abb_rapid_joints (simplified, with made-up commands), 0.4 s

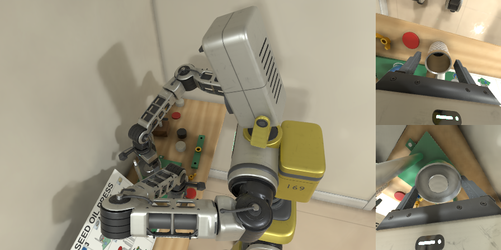R joints 84 21 -105 86 -94 73 9, 463 -68 92, 0 0 -100, 84 -54 0, 102. L joints 99 17 -129 123 78 -55 104, 290 64 80, 0 -1 -100, 4 100 -1, 82. Torso joints 467. Base. Camera 79 511 1049, 21 -64 -74, -97 -24 -7
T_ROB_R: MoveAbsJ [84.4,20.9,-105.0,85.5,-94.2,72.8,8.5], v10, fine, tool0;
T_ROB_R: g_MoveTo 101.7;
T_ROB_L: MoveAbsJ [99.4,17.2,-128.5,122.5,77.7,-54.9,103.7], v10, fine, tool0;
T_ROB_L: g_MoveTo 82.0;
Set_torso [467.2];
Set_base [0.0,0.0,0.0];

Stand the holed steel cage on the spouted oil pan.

T_ROB_R: MoveAbsJ [84.3,20.9,-105.1,85.5,-94.2,72.7,8.5], v10, fine, tool0;
T_ROB_R: g_MoveTo 91.8;
T_ROB_L: MoveAbsJ [99.8,17.4,-128.3,122.9,78.0,-55.1,103.7], v10, fine, tool0;
T_ROB_L: g_MoveTo 48.0;
Set_base [-0.2,0.0,0.0];
